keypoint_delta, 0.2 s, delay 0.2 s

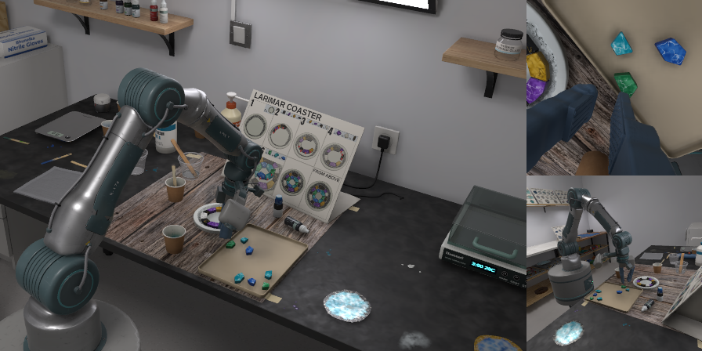R -49 990 1446, -15 99 -4, 14 -2 -99, 19. Base. Camera 1034, 3 49 87, 100 -5 0

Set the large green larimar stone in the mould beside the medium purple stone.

R498504496493499490510499495 B500500500
